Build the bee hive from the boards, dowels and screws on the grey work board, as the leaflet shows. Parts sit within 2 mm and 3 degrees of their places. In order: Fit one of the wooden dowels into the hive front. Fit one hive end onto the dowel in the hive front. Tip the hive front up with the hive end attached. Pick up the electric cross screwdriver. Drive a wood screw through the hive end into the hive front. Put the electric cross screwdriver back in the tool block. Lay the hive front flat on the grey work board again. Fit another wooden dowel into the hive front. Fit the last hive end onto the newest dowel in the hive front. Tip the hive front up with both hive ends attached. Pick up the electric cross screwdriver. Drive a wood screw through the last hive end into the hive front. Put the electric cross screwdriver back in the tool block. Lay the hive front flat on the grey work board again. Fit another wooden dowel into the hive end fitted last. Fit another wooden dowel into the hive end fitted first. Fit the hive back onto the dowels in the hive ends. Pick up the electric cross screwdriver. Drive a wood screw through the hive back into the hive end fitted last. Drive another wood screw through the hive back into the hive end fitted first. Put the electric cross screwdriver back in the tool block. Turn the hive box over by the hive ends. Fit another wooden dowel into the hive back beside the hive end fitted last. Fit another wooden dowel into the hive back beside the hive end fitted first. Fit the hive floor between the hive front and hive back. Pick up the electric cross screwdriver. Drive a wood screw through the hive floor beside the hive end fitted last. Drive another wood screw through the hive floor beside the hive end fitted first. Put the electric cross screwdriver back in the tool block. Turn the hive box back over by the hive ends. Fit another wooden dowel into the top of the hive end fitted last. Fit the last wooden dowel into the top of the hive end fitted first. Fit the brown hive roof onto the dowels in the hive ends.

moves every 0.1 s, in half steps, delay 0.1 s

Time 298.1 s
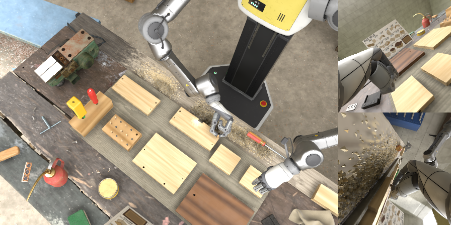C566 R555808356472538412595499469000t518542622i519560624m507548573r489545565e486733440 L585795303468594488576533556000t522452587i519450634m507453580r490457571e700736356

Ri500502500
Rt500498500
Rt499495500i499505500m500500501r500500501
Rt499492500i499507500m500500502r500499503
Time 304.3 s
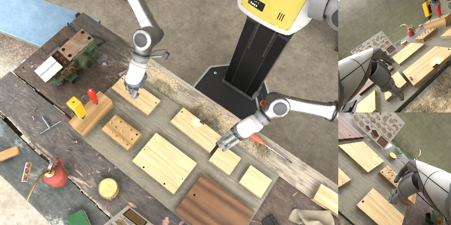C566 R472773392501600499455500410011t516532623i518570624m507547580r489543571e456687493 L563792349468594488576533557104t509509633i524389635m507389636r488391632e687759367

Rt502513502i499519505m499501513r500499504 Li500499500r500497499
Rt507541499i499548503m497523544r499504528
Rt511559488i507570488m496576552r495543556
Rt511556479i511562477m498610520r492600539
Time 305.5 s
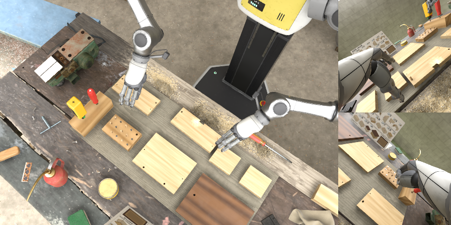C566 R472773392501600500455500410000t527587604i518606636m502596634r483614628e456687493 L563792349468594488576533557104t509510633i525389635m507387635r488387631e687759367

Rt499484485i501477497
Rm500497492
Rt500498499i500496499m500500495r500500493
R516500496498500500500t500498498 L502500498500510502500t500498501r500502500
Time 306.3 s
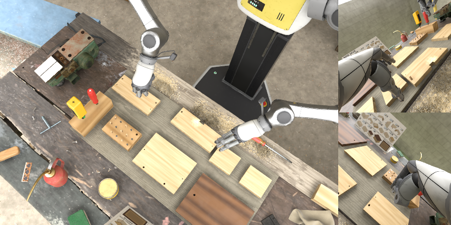C566 R484773388499600492457493410000t523548587i518552635m506548581r489543572e457695489 L564793347461592497586538534100t509508634i525394637m507389635r488389631e693745358

R591500474482496502500e510556454 L507502475502560516500
R592502476482496502500e514558450 L507500473502560514500
R592502476482496502500e517560445 L509500473502560514500e427402423
R592502476482496502500e523564445 L509500473500560514500
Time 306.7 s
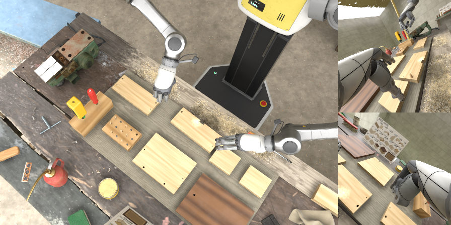C566 R501773382497598481460482410000t523548587i519551634m506548581r489543571e458704481 L564794343454588515589546499102t509508634i525391636m507389635r488389631e688728346

R591500474482496502500e528562440 L507502477499562510500
R582500477484498502500e529554444 L505502479497562508500
R557500487490498501500e523538461 L503500479491562505500
R532500496494498501500e512520480 L500498484486560502500
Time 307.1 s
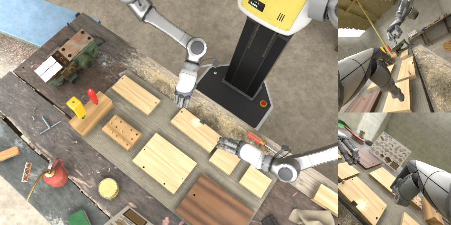C566 R520774376496595469462470413000t523548587i519551634m506548581r489543571e464717469 L566795338456584533574554461102t509508634i525391636m507389635r488389631e671718335

L498498488480560499500
L499498490477558497500
R500498502 L499498490475558495500
L499498490475558497500
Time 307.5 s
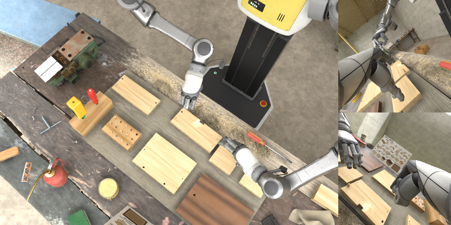C566 R524774375496594467463467413000t523548587i519551634m506548581r489543571e466719466 L567795335471588538549547427102t509508634i525391636m507389635r488389631e651716331

R500498502 L499498490475558497500
L499498490475558497500
L499498492473558497500
L501498492473558497500
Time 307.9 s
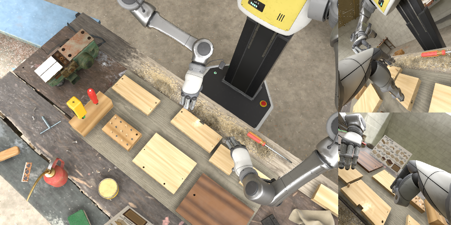C566 R524774375496594467463467413000t523548587i519551634m506548581r489543571e466719466 L567796332486594530512532406102t509508634i525391636m507389635r488389631e634712331

L501498492475558497500
L501500494475558497500
L503500494473558497500
L503504494476554499500
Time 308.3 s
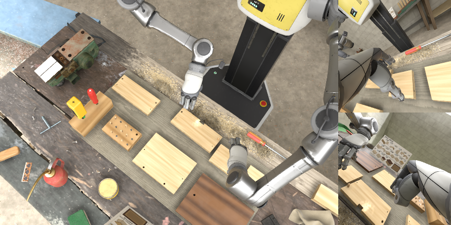C566 R524774375496594467463467413000t523548587i519551634m506548581r489543571e466719466 L568797329497599514466512407102t509508634i525391636m507389635r488389631e619704333

L501518494480548499500e449484515
L503528496484536498500
L502524498492518499500
L502518502
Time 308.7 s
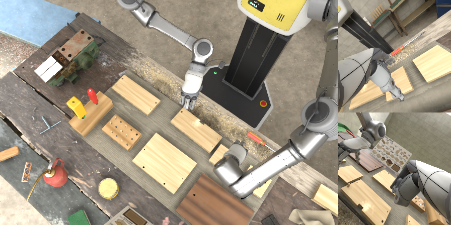C566 R524774375496594467463467413000t523548587i519551634m506548581r489543571e466719466 L568801327500600501439500421102t509508634i525391636m507389635r488389631e613702335

hold
L502500502498500500500
hold
hold
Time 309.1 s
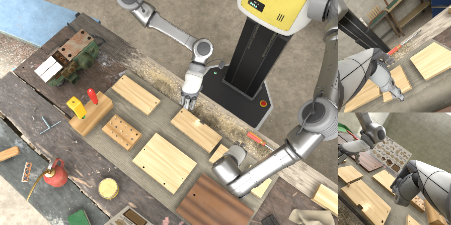C566 R524774375496594467463467413000t523548587i519551634m506548581r489543571e466719466 L568803326500600500438500421102t509508634i525391636m507389635r488389631e612703335

L503514504
L503530504
L502534502
L500530502
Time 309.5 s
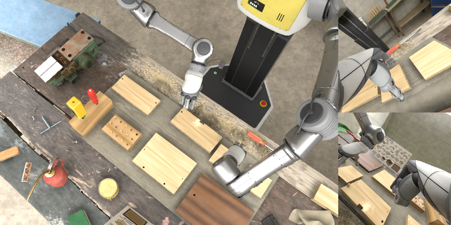C566 R524774375496594467463467413000t523548587i519551634m506548581r489543571e466719466 L568806327500600500439500421102t509508634i525391636m507389635r488389631e612706336

L502520502
L503510504
L503504504
hold
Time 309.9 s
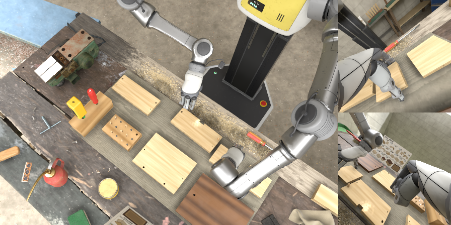C566 R524774375496594467463467413000t523548587i519551634m506548581r489543571e466719466 L568812327500600500439500421102t509508634i525391636m507389635r488389631e610711337

hold
Lt500498500m500502500r500502500
Lt501495500i500502500m500505500r500505500
Li500502500r500505500
Lt501496500i500501499m500505500r500505500
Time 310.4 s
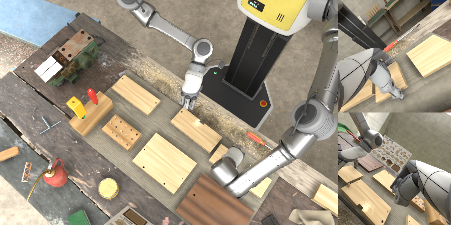C566 R524774375496594467463467413000t523548587i519551634m506548581r489543571e466719466 L568812327500600500439500421093t510504634i524395637m507393635r489393631e610710337

Lt501495500i500493498m500505500r500505500
Lt500499500m500505500r500505500
Lt500501500m500505500r500505500
Lt500491501i500501500m500502500r500501500
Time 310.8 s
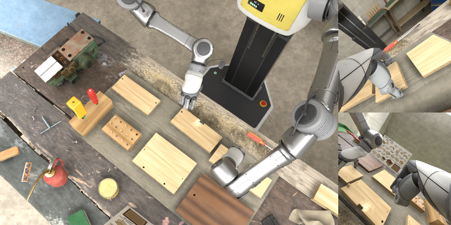C566 R524774375496594467463467413000t523548587i519551634m506548581r489543571e466719466 L568812327500600500439500421093t510503633i524389635m507398635r489398631e610711337

Lt502469500i500514503m500506500r500498500
Lt503451495i499524504m500510500
L500492502t503450493i499523503m500515499r500508501
L501468504502498498500t503451492m499516498
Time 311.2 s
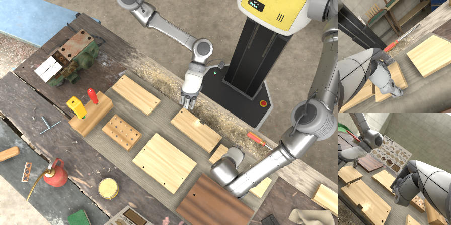C566 R524774375496594467463467413000t523548587i519551634m506548581r489543571e466719466 L568811327500600500439500421085t511498634i525395637m507397635r489396631e610710337

L499444504504492497500t503451492m499517498r500509501
L495448507508480497500t503451492i499522502
L493468511511470494500t503451492m500516499
L492482513513466492500t503451492
